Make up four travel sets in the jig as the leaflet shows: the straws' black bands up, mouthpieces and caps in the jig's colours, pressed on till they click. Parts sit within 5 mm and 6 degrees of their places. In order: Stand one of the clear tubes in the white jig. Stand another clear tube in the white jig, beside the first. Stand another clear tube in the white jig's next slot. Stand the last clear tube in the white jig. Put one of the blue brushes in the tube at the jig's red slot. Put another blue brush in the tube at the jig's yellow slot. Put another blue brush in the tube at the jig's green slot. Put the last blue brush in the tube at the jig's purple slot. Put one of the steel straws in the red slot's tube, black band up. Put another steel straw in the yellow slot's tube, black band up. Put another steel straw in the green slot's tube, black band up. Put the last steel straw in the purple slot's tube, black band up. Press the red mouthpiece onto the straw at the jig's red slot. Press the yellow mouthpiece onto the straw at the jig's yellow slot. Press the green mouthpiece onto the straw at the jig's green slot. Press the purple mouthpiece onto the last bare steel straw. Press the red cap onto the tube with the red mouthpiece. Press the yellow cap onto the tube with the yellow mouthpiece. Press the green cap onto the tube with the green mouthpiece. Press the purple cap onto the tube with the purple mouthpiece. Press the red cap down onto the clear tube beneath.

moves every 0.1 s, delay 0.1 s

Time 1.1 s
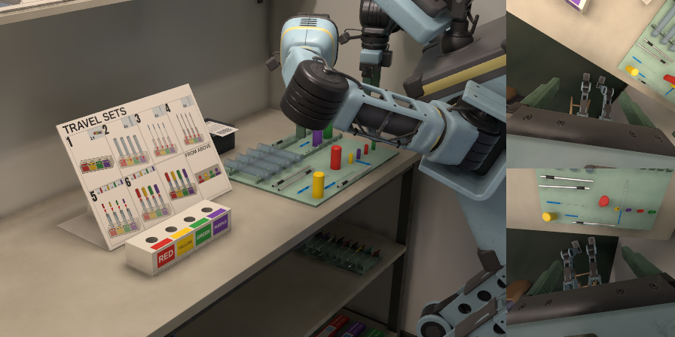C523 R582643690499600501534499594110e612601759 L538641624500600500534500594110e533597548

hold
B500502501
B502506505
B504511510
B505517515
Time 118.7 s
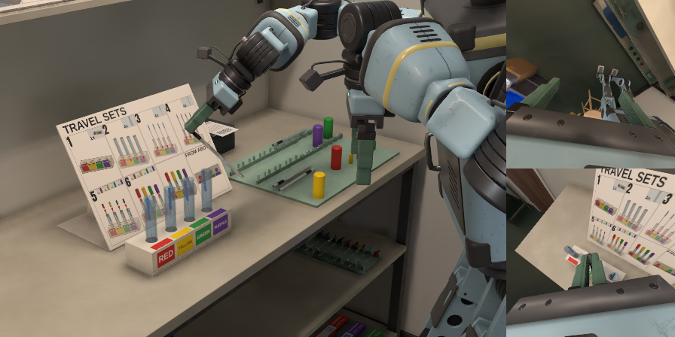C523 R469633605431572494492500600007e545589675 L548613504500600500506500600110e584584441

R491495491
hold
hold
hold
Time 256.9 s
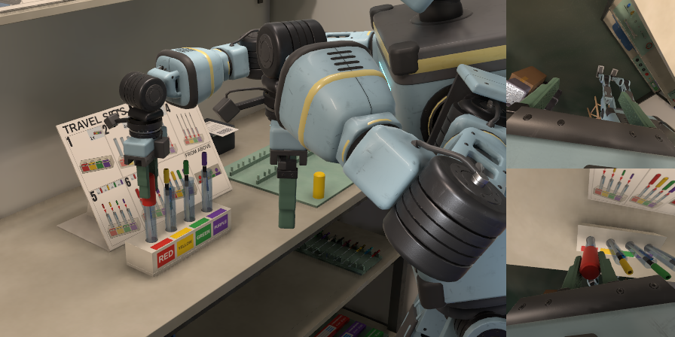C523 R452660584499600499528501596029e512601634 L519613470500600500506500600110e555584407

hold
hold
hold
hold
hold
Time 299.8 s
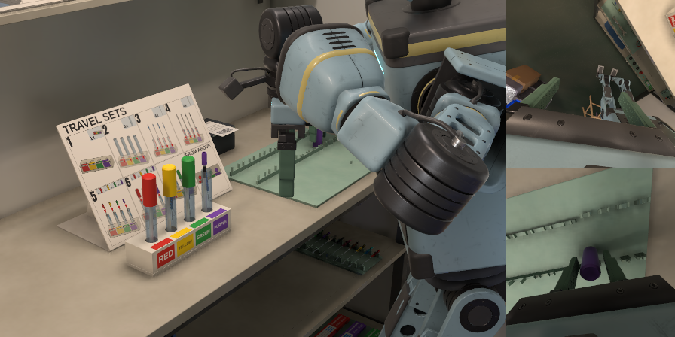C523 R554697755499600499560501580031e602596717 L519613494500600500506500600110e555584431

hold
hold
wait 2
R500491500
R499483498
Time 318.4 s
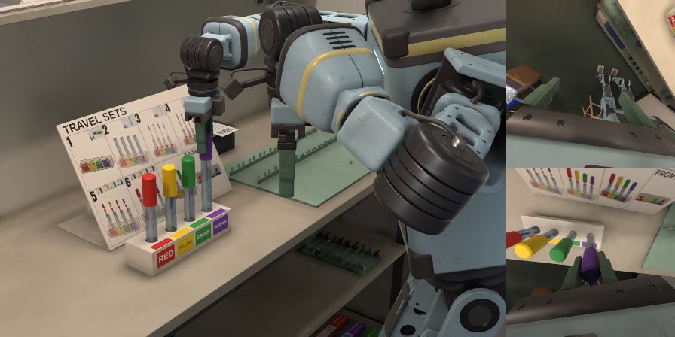C523 R479651620500600499528501596029e525596683 L519613494500600500506500600110e555584431

hold
R499500501499500499500
R497500503498500498500
R497500504497500498500
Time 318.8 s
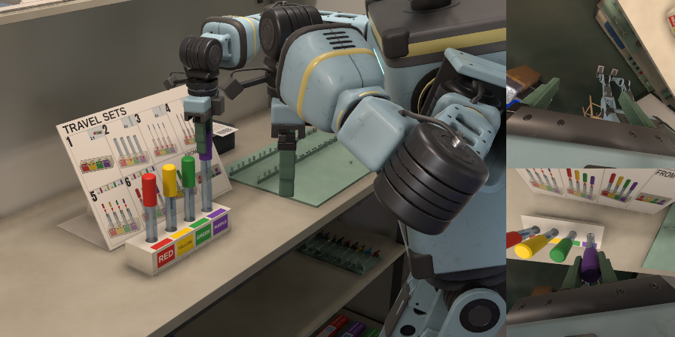C523 R479651621501600498528502596029e525596683 L520613494500600500506500600110e555584431

R497501504497500498500
R498501504497500498500
R499500504497500499500
R501500503497500501500
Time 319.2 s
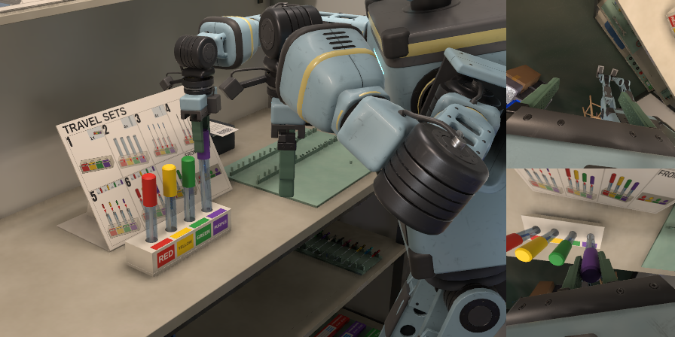C523 R478652623504600493528506596029e526597685 L519613494500600500506500600110e555584431

R503500503497500502500
R503500504497501502500
R504500503498501503500
R505500503499500503500
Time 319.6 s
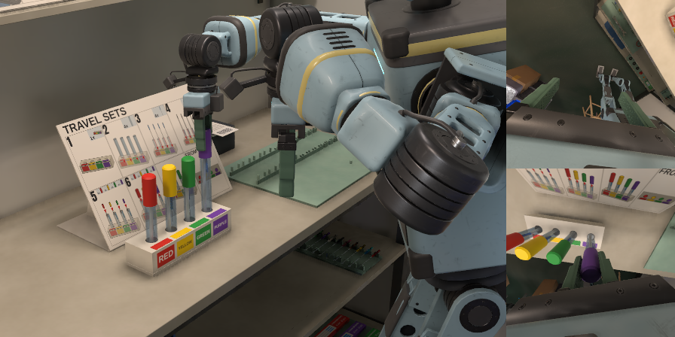C523 R479652624500599489529510595029e529598689 L519613494500600500506500600110e555584431

R506500502499500504500
R506500501499500504500
R506500499500500504500
R505500498501500504500
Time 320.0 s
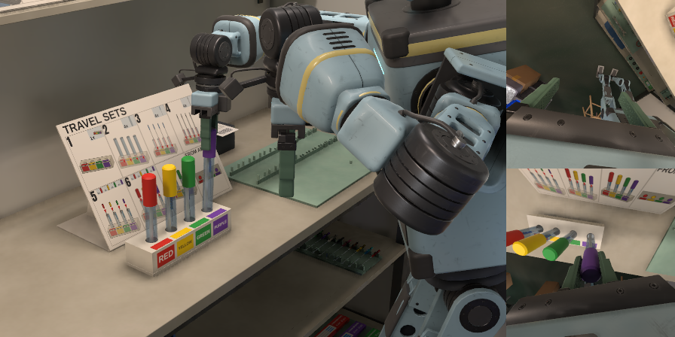C523 R482652624494599488528513595029e532598692 L520613494500600500506500600110e555584431

R504500498502500503500
R504500497502500503500
R504500496502500503500
hold
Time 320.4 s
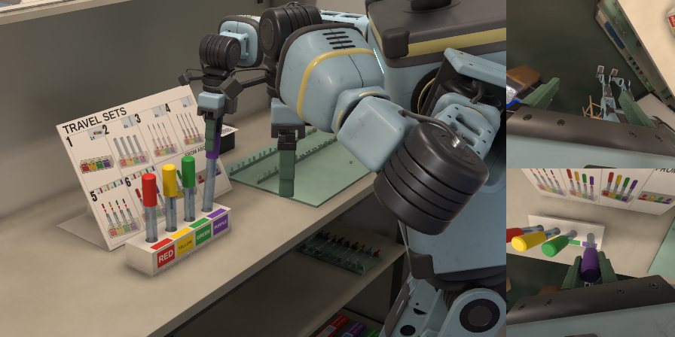C523 R484652623489599491527512595029e533598692 L519613494500600500506500600110e555584431

R500499500501500500500
hold
R500500500
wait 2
R501500498501501501500
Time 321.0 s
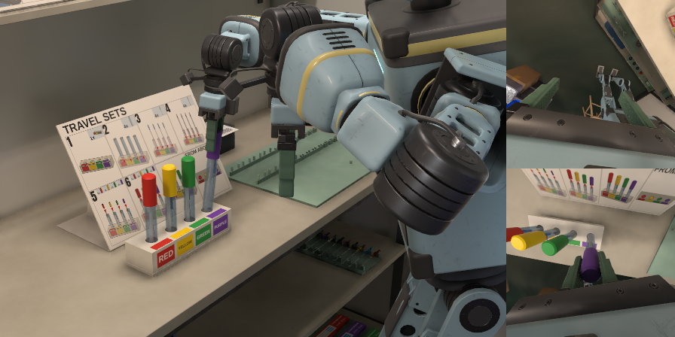C523 R484652623489599492527511596029e532598692 L519613494500600500506500600110e555584431

R503500496503501502500
R503500496503500502500
R502500496503500502500
R501500496503500501500
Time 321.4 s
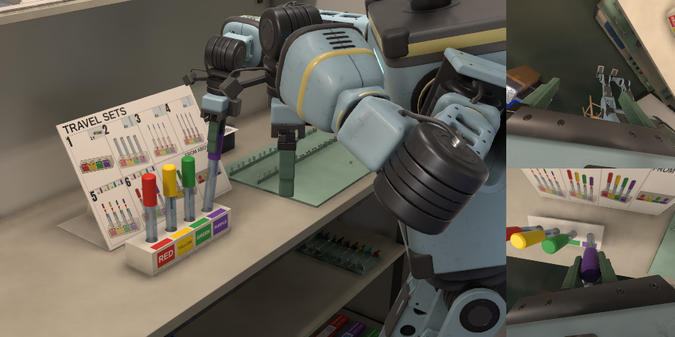C523 R485652622486599495528508596029e531597690 L519613494500600500506500600110e555584431

R501499496503500500500
hold
hold
hold
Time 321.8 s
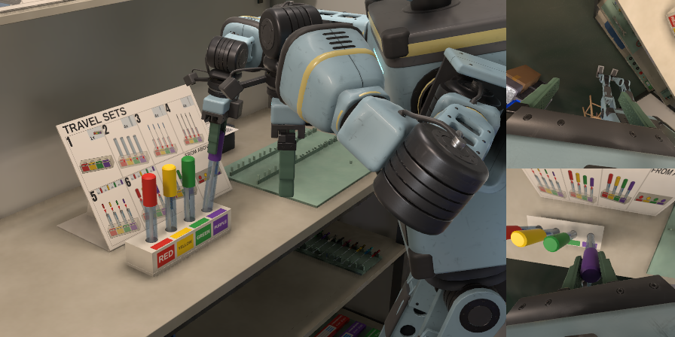C523 R485652620486599499528505596029e530597689 L519613494500600500506500600110e555584431

hold
hold
R500500498502500500500e497496497
R500500496503500500500e494495493
R500500495503500500500
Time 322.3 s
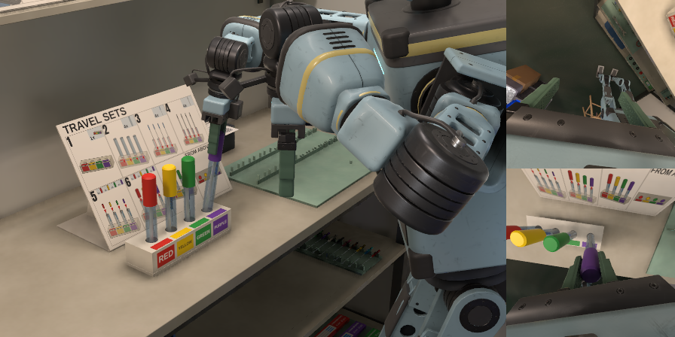C523 R485652620486599501528503596029e528596687 L520613494500600500506500600110e555584431

R499500496503500500500
hold
hold
hold
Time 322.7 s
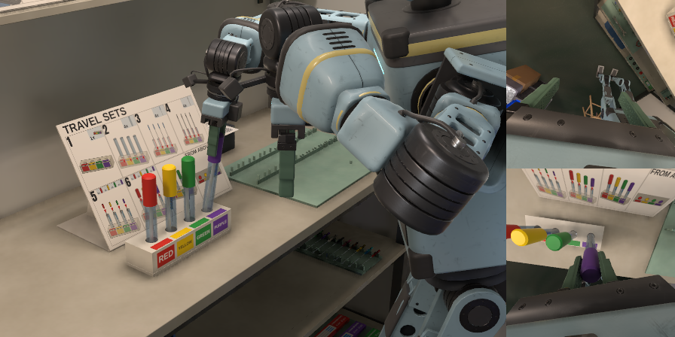C523 R485652619486599504528501596029e527595685 L519613494500600500506500600110e555584431

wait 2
R499500502499500499500
R498500503498500498500
R496499503497500497500
R495499503497500496500
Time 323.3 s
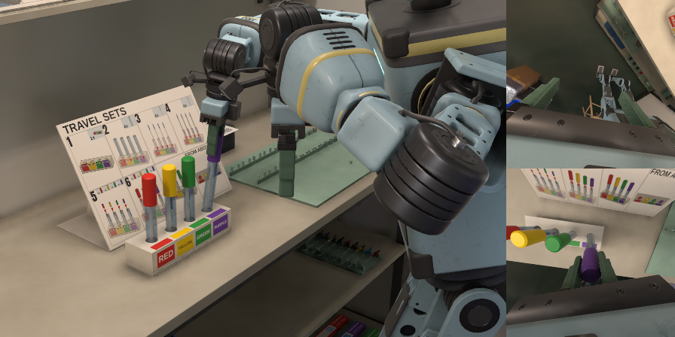C523 R484652619488599502528502596029e527596686 L519613494500600500506500600110e555584431

R495499503498500496500
R495499502499500497500
R496499501499500497500
R496500500499500497500
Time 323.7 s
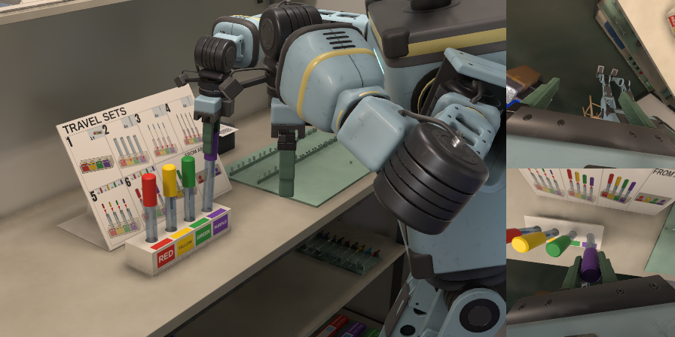C523 R482652621493600499528503596029e527596686 L519613494500600500506500600110e555584431

R497500500500500497500
R497500500
R497500500500500499500
R498500500500500498500
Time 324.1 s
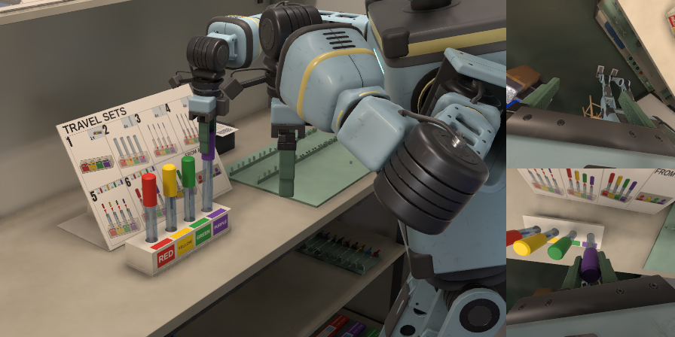C523 R480652621497600498528503596029e526596685 L519613494500600500506500600110e555584431

R499500500
R499500499501500499500
hold
R499500500
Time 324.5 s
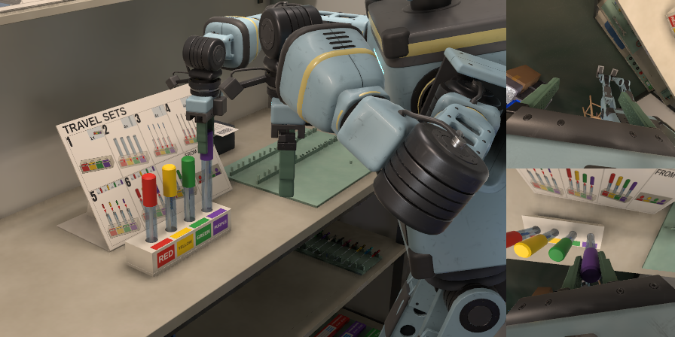C523 R480652620499600499528501596029e525596683 L519613494500600500506500600110e555584431

hold
R500500500500500499500
hold
hold
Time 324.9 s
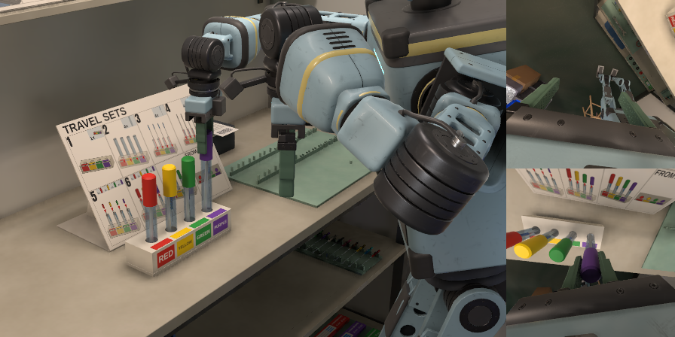C523 R480652620500600499529501596029e525596683 L520613494500600500506500600110e555584431

hold
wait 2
R499503500
R499507500
R500511500
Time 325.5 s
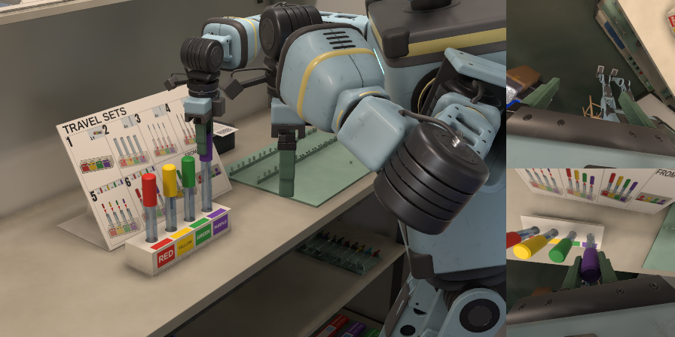C523 R479653620500600499529501596029e525597683 L519613494500600500506500600110e555584431

R500513500
R500514500
R500514500
R500512500
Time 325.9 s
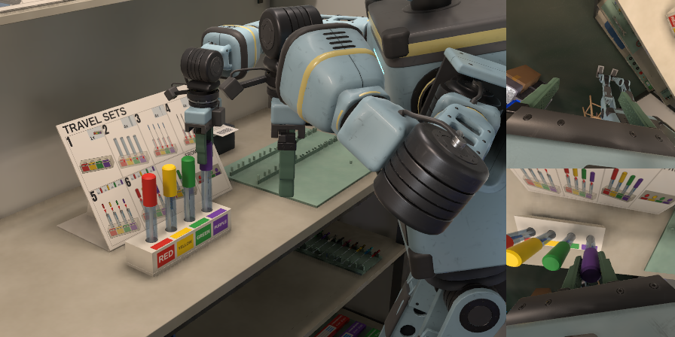C523 R479659620500600499529501596029e525600683 L519613494500600500506500600110e555584431

R500508500
R500505500
R500504500
hold
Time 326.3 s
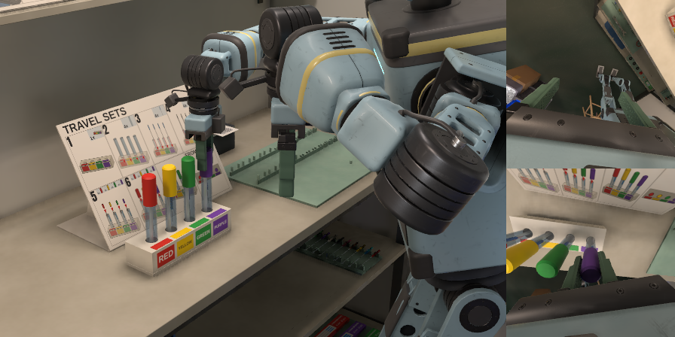C523 R479662620500600499529501596029e525602683 L519613494500600500506500600110e555584431

R500501500500500500513
hold
hold
hold
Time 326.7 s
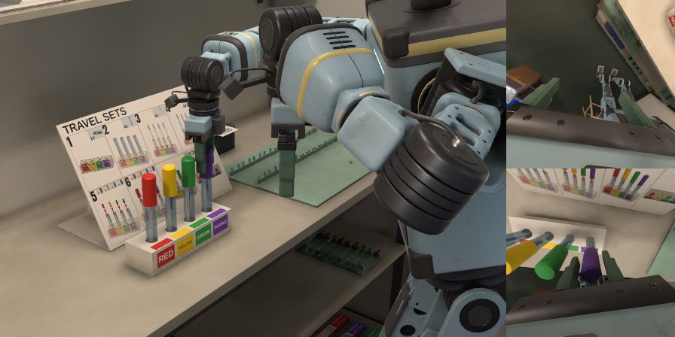C523 R479662620500600499529501596042e525602683 L519613494500600500506500600110e555584431

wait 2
R500500500500500500460
R500500500500500500460
R500500500500500500468
hold
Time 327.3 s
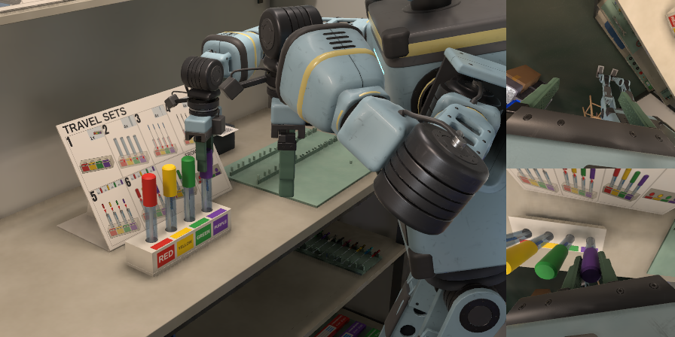C523 R479662620500600499529501596029e525602683 L519613494500600500506500600110e555584431

R500496500
R500490500e499492500
R500485500
R500482500
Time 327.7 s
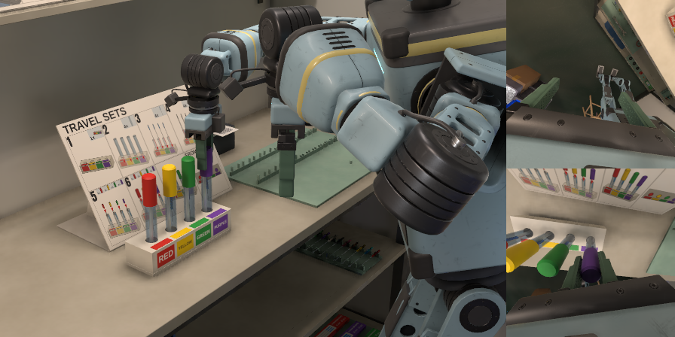C523 R479660620500600499529501596029e525599683 L519613494500600500506500600110e555584431

R500481500
R499483500
R501488500500500501500
R503495499500500502500
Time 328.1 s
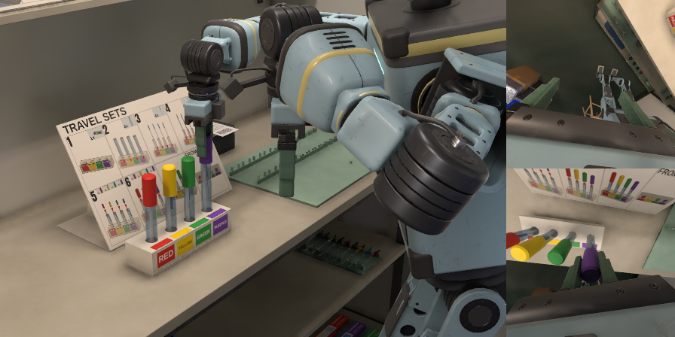C523 R479652620500600499529501596029e525596683 L519613494500600500506500600110e555584431

R505499499501500504500
R506500498501500504500
R506500498502500504500
R506500497502500505500
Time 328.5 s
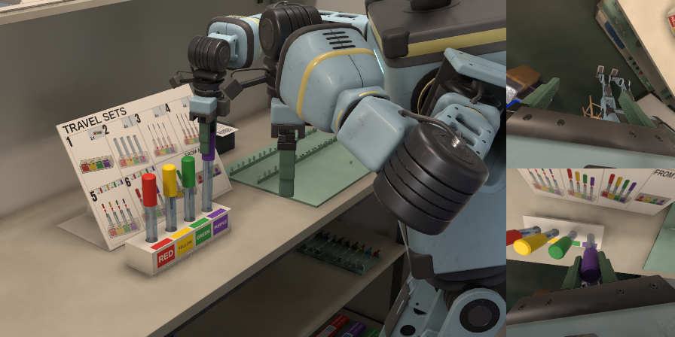C523 R482651620494600500528501596029e526596685 L520613494500600500506500600110e555584431

R504500496503500504500
R503500496504500502500
R500500495504500500500
R497500495503500498500
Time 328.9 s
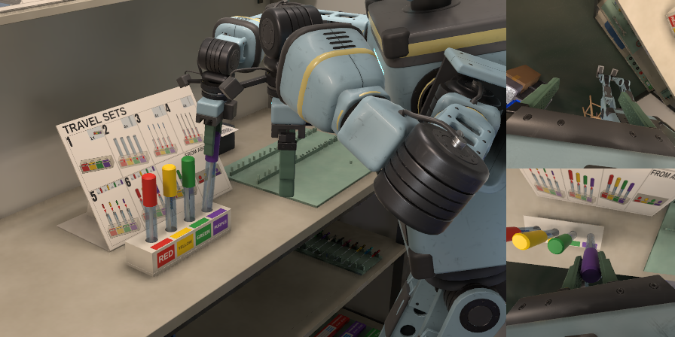C523 R483652618490599506528498596029e524595682 L520613494500600500506500600110e555584431

R495500496503500496500
R494500497502500496500
R494500498501500495500
R494500501500500495500
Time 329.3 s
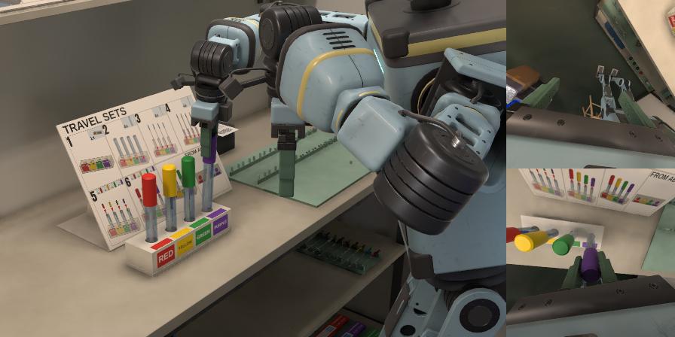C523 R481652616495599509528493596029e521595678 L519613494500600500506500600110e555584431

R494500502499500496500
R494500503498501496500
R494500503497501496500
R495500503497500496500
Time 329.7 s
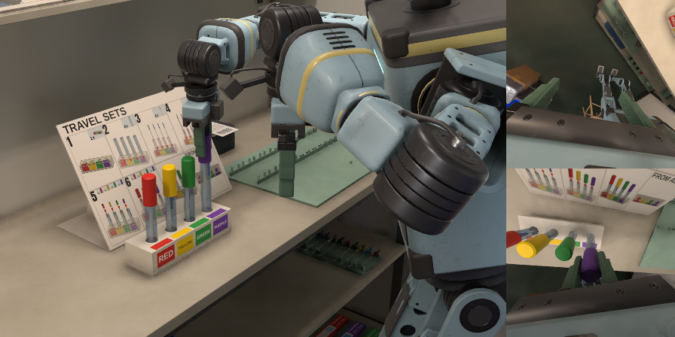C523 R478652617502600507529493596029e521596677 L519613494500600500506500600110e555584431

R496500504497500497500
R496500504497500498500
R498500504498500499500
R501500503498500501500e503497505
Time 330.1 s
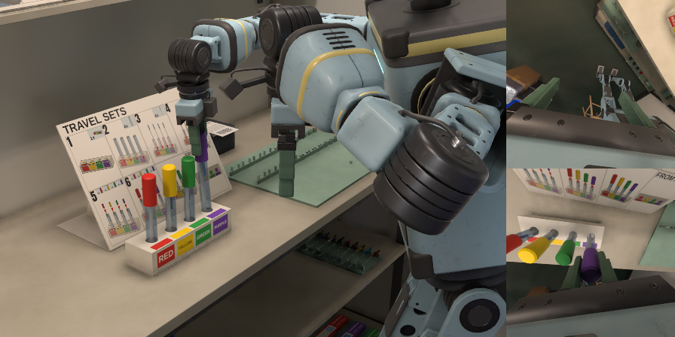C523 R476652619507600502528496596029e521597678 L519613494500600500506500600110e555584431

R504499502499500503500
R504499501499500503500
R504499501499500503500
R503500501499500503500
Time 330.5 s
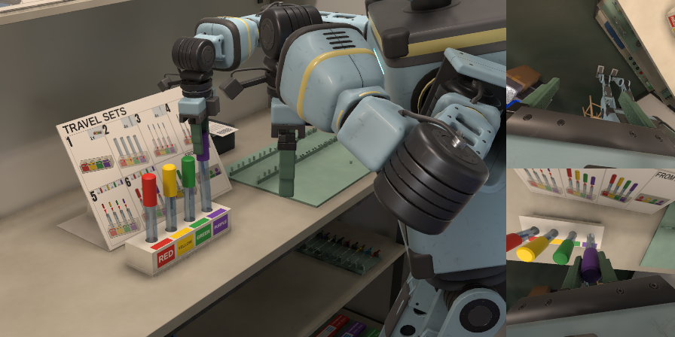C523 R478651620503600501528499596029e523596681 L520613494500600500506500600110e555584431

R503500501499500502500
R503500501499500502500
hold
hold
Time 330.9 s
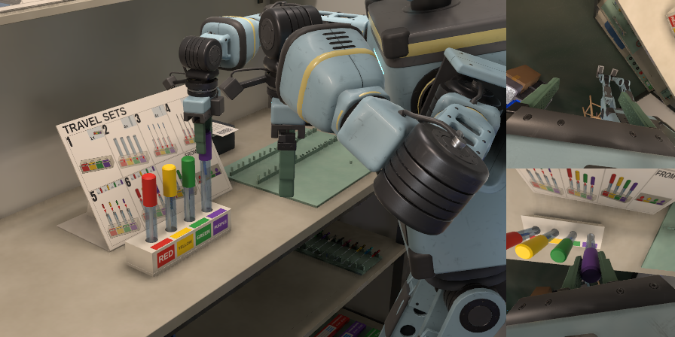C523 R479651620500600499528501596029e525596683 L519613494500600500506500600110e555584431

hold
hold
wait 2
R500499500500491500500
R501499500500481500500
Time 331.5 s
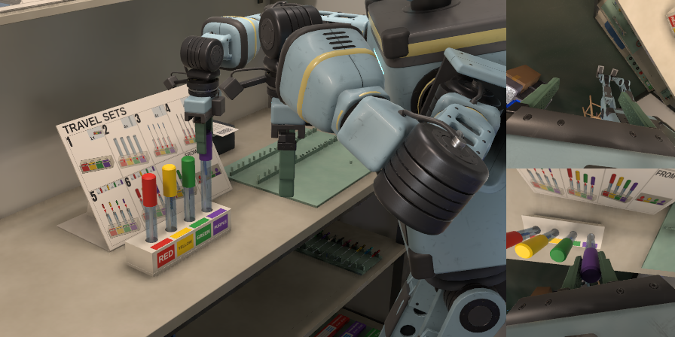C523 R479651620500600499526501596029e525596683 L519613494500600500506500600110e555584431

R501500500500471500500
R501500500500462500500
R501500500500458500500e500498500
R501500500500455500500
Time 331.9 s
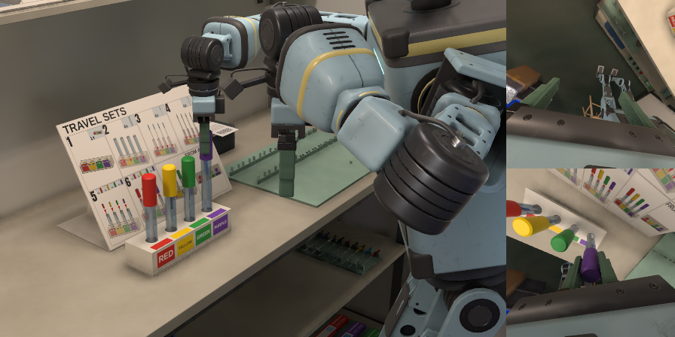C523 R480651620500600499477501597029e525596683 L519613494500600500506500600110e555584431

R500500500500454500500
R500500500500455500500
R501500500500459500500e500498500
R501500500500464500500
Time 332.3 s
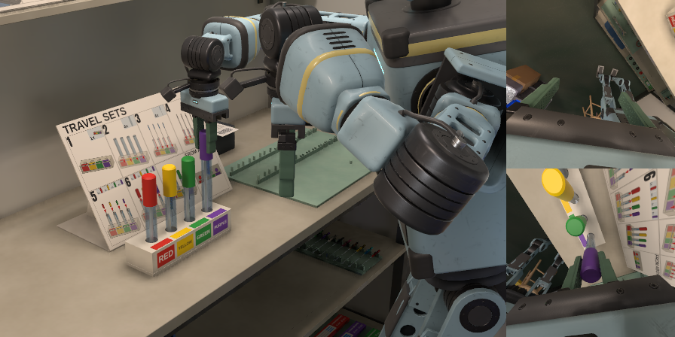C523 R480651620500600500421500561029e525596683 L519613494500600500506500600110e555584431

R500500500500472500500
R500500500500479499500
R500499500500489499500
R501500500500497500500
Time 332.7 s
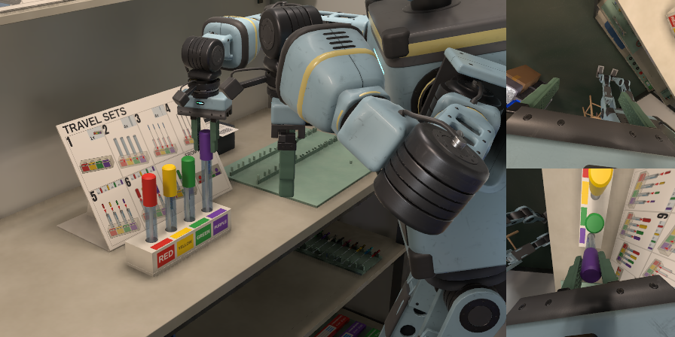C523 R480651620500600500403500526029e525596683 L519613494500600500506500600110e555584431

R501500500
hold
R500500500500500499500
hold
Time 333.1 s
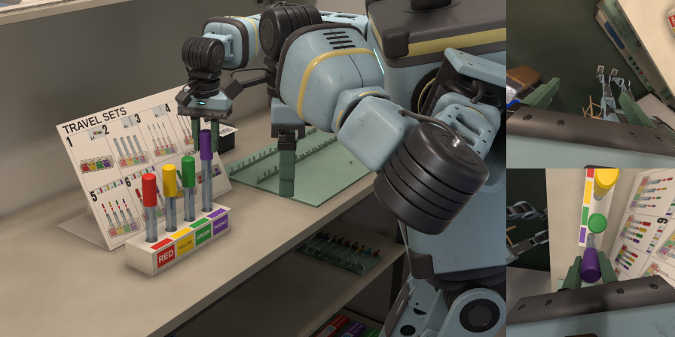C523 R480651620500600500403500525029e525596683 L520613494500600500506500600110e555584431

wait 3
R501500500
hold
R501500501
hold
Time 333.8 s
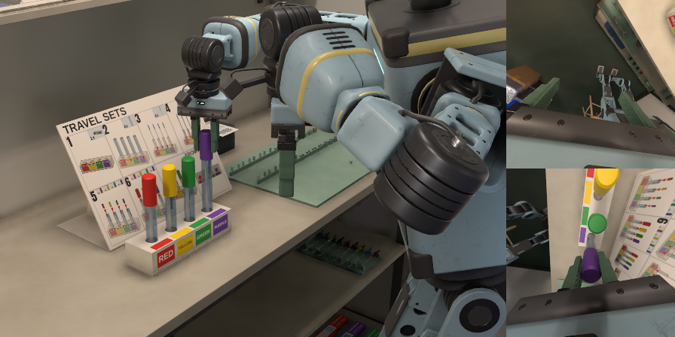C523 R480651620500600500403500525029e525596683 L519613494500600500506500600110e555584431

hold
R501500500
R501501500
R500503500
R500505500
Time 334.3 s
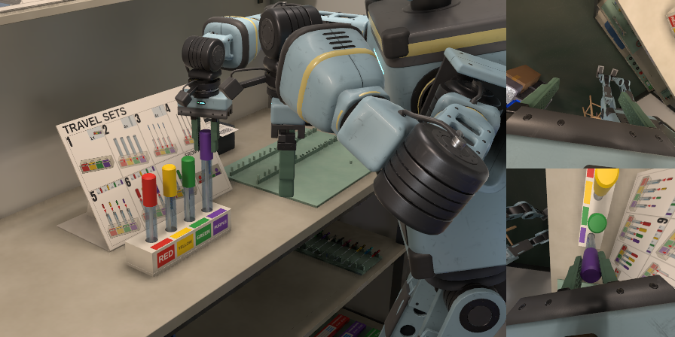C523 R480652620500600500403500525029e525596683 L519613494500600500506500600110e555584431

R500507501
R500509501
R500512500
R500513500
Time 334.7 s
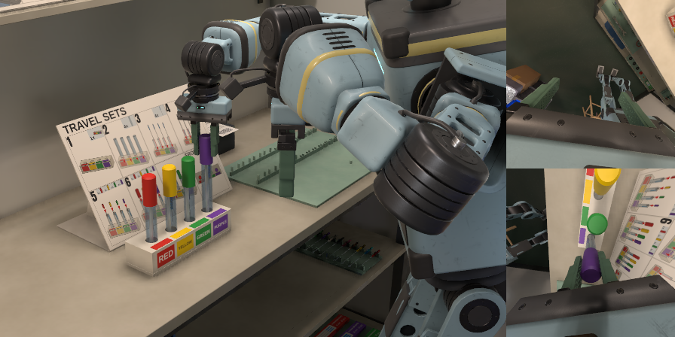C523 R480655620500600499403500525029e525599683 L519613494500600500506500600110e555584431

R500513500
R501511500
R501508500
R500506500e500499500
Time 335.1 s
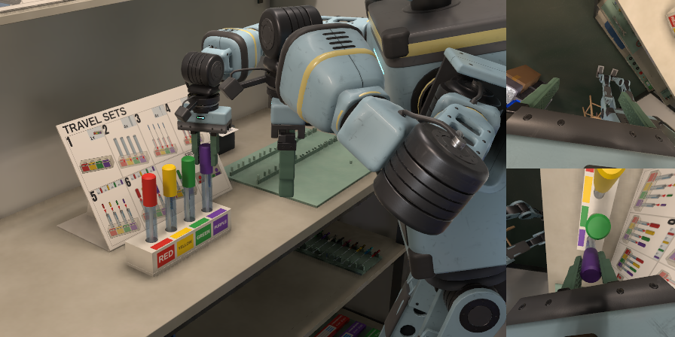C523 R480661620500600500403500525029e525601683 L519613494500600500506500600110e555584431

R500505500
hold
hold
hold
